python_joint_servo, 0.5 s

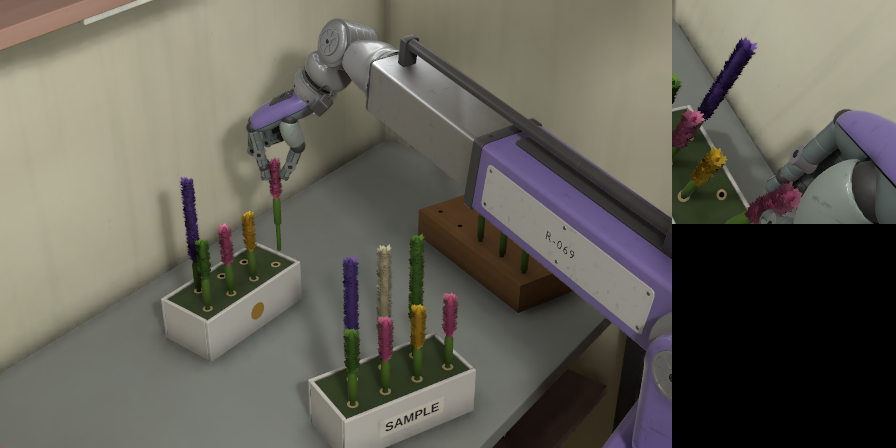R joints 19 98 197 25 -71 -44, 780 -166 233, 0 0 -100, 93 38 0, 9, tips 15 35 122, 23 60 122, 6 58 123, -8 29 64, -17 31 57. Torso joints 634. Camera -139 899 986, 52 -68 -52, -80 -59 -2
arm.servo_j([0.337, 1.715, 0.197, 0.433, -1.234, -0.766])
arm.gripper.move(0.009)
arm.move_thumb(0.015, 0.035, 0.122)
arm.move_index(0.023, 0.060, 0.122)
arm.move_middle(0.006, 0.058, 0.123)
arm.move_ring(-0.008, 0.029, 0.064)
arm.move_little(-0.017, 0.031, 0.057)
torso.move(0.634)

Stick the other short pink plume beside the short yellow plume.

arm.servo_j([0.327, 1.693, 0.195, 0.439, -1.210, -0.771])
arm.gripper.move(0.000)
arm.move_thumb(0.014, 0.048, 0.117)
arm.move_index(0.022, 0.056, 0.121)
arm.move_middle(0.006, 0.050, 0.120)
arm.move_ring(-0.008, 0.029, 0.063)
